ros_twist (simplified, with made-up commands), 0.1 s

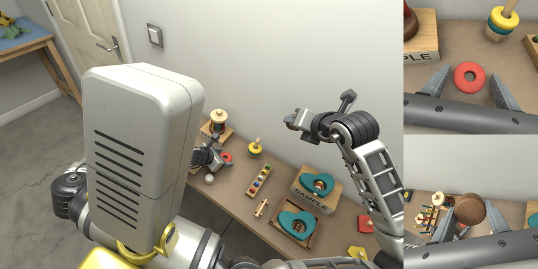R 471 -236 306, 64 34 -68, 19 -94 -29, 48. L 465 -52 17, 64 -42 -64, -55 -83 -1, 69. Base. Camera -24 -142 736, 60 24 -77, 41 -91 3

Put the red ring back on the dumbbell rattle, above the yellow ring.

right_twist: {linear: {x: 0.000, y: 0.000, z: 0.000}, angular: {x: 0.00, y: 0.00, z: 0.00}}
right_gripper: {position: 0.030}
left_twist: {linear: {x: 0.004, y: 0.001, z: 0.000}, angular: {x: 0.00, y: 0.00, z: 0.00}}
left_gripper: {position: 0.061}
cmd_vel: {linear: {x: 0.000, y: 0.000}, angular: {z: 0.00}}
